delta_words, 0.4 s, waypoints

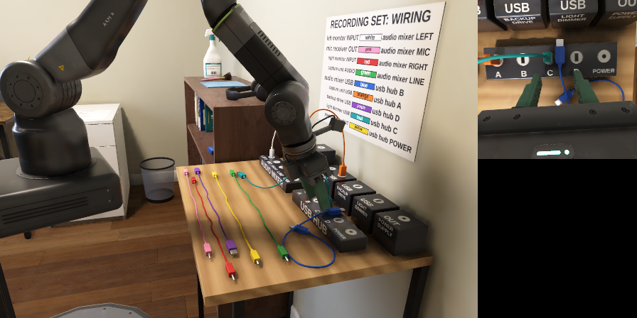R 172 323 649, 36 93 11, 29 0 -96, 48. Base. Camera 1153, 0 34 94, 100 0 0

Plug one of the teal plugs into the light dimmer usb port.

R left 16 down 23 near 16 ccw 11 close 24 B500500500
